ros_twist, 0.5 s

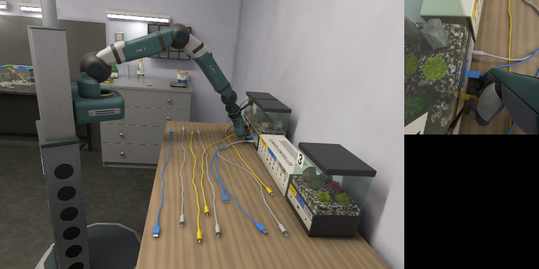R 745 -160 32, 82 21 -52, -38 -47 -80, 0, tips 14 36 107, 18 56 110, 7 45 63. Base. Camera -174 -1076 491, 53 77 -35, 84 -54 8

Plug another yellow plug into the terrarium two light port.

twist: {linear: {x: -0.009, y: 0.007, z: 0.008}, angular: {x: 0.00, y: 0.00, z: 0.00}}
gripper: {position: 0.012}
thumb: {thumb_x: -0.003, thumb_y: -0.041, thumb_z: 0.015}
index: {index_x: -0.008, index_y: 0.047, index_z: 0.013}
middle: {middle_x: 0.000, middle_y: 0.000, middle_z: 0.010}
cmd_vel: {linear: {x: 0.000, y: 0.000}, angular: {z: -0.002}}
